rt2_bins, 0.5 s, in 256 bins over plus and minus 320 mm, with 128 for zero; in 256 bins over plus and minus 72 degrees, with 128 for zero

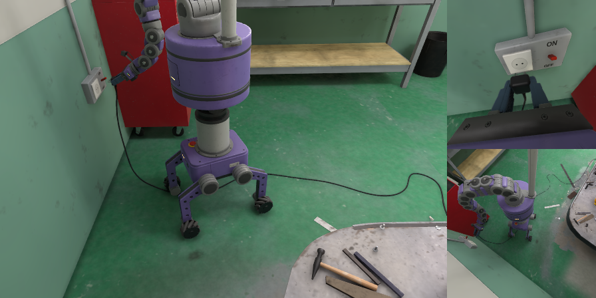R 386 -435 222, 82 -31 -49, -37 -93 -2, 35. Base. Camera 387 1138 906, -28 -73 -62, -93 37 -2

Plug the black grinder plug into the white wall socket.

0 148 121 112 126 132 127 186 128 128 128
